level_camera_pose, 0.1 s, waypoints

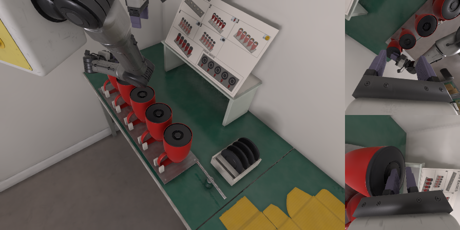R -313 701 958, 38 42 82, 18 -91 38, 18. L -134 440 869, 0 100 0, -28 0 -96, 71. Base. Camera 1691, 0 78 63, 100 0 0
R422675490538542582518409538018 L467610467500600500472500404071 B500500500

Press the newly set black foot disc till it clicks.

R422678489538543582518410539020
